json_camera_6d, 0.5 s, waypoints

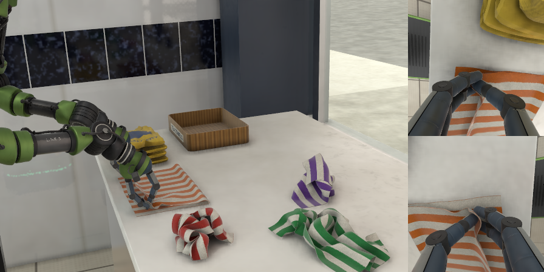R -161 185 1470, 25 90 36, -94 31 -13, 0, tips 0 -5 146, 12 5 148, -12 4 147. L -255 114 1713, 25 90 36, 88 -37 32, 0, tips 0 2 144, 12 1 146, -12 -3 148. Base. Camera 644, -5 -95 -30
{"right": {"position": [-0.161, 0.185, 1.470], "rotation": [0.229, 0.307, -0.924, -0.942, 0.310, -0.130], "gripper": 0.000, "thumb": [0.000, -0.005, 0.146], "index": [0.012, 0.005, 0.148], "middle": [-0.012, 0.004, 0.147]}, "left": {"position": [-0.255, 0.114, 1.713], "rotation": [-0.416, -0.233, 0.879, 0.875, -0.365, 0.317], "gripper": 0.000, "thumb": [0.000, 0.002, 0.144], "index": [0.012, 0.001, 0.146], "middle": [-0.012, -0.003, 0.148]}, "base": [0.000, 0.000, 0.000]}

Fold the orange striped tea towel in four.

{"right": {"position": [-0.171, 0.194, 1.469], "rotation": [0.229, 0.308, -0.924, -0.942, 0.309, -0.131], "gripper": 0.000, "thumb": [0.000, 0.020, 0.130], "index": [0.012, -0.019, 0.136], "middle": [-0.012, -0.015, 0.136]}, "left": {"position": [-0.263, 0.122, 1.713], "rotation": [-0.416, -0.237, 0.878, 0.877, -0.359, 0.319], "gripper": 0.000, "thumb": [0.000, -0.019, 0.130], "index": [0.012, 0.018, 0.136], "middle": [-0.012, 0.019, 0.136]}, "base": [0.000, 0.000, 0.000]}
